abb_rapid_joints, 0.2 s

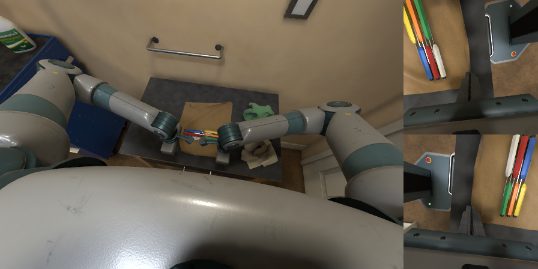R joints 58 22 -105 129 49 -87 23, 319 -42 773, 0 3 -100, 100 -4 0, 3. L joints 65 39 -114 135 46 -76 12, 327 161 773, 0 -3 -100, -100 4 0, 3. Torso joints 769. Base. Camera 114 10 1471, 41 6 -91, 15 -99 0
T_ROB_R: MoveAbsJ [58.1,22.4,-105.3,128.6,49.1,-87.0,22.8], vmax, fine, tool0;
T_ROB_R: g_MoveTo 3.3;
T_ROB_L: MoveAbsJ [65.1,39.4,-114.3,134.8,46.4,-76.4,12.1], vmax, fine, tool0;
T_ROB_L: g_MoveTo 2.7;
Set_torso [769.1];
Set_base [0.0,0.0,0.0];

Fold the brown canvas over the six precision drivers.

T_ROB_R: MoveAbsJ [58.3,22.6,-105.1,128.0,49.6,-86.6,22.2], vmax, fine, tool0;
T_ROB_R: g_MoveTo 0.3;
T_ROB_L: MoveAbsJ [65.3,39.4,-114.2,134.1,46.9,-75.8,11.5], vmax, fine, tool0;
T_ROB_L: g_MoveTo 0.0;
Set_base [0.1,0.0,0.0];
